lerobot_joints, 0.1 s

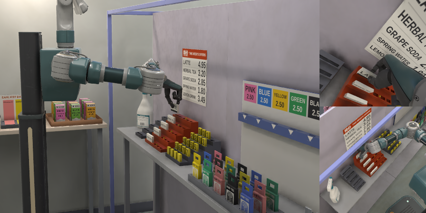R joints 81 7 -85 97 38 -85 78, 548 168 178, 12 2 -99, 98 19 12, 0, tips 15 36 124, 16 56 125, 7 44 65, -9 41 57, -21 41 52. Torso joints 623. Base. Camera 219 -1996 519, 12 98 -16, 99 -12 0
{"j1.pos": 80.8, "j2.pos": 7.2, "j3.pos": -84.5, "j4.pos": 96.7, "j5.pos": 38.4, "j6.pos": -85.5, "j7.pos": 77.5, "grip.pos": 0, "thumb_x.pos": 14.7, "thumb_y.pos": 35.6, "thumb_z.pos": 123.8, "index_x.pos": 16.1, "index_y.pos": 56.0, "index_z.pos": 125.0, "middle_x.pos": 6.7, "middle_y.pos": 44.2, "middle_z.pos": 64.5, "ring_x.pos": -9.4, "ring_y.pos": 40.9, "ring_z.pos": 57.4, "little_x.pos": -21.4, "little_y.pos": 41.1, "little_z.pos": 52.2, "t1.pos": 623.1, "forward.pos": 0.0, "left.pos": 0.0, "turn_left.pos": 0.0}

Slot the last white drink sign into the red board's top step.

{"j1.pos": 80.0, "j2.pos": 8.4, "j3.pos": -84.9, "j4.pos": 95.7, "j5.pos": 37.6, "j6.pos": -83.5, "j7.pos": 76.3, "grip.pos": 1, "thumb_x.pos": 15.7, "thumb_y.pos": 43.8, "thumb_z.pos": 121.3, "index_x.pos": 17.2, "index_y.pos": 48.9, "index_z.pos": 122.6, "middle_x.pos": 6.6, "middle_y.pos": 44.6, "middle_z.pos": 63.6, "ring_x.pos": -10.0, "ring_y.pos": 41.4, "ring_z.pos": 57.0, "little_x.pos": -21.2, "little_y.pos": 41.5, "little_z.pos": 51.7, "t1.pos": 623.2, "forward.pos": 0.0, "left.pos": -0.2, "turn_left.pos": 0.0}
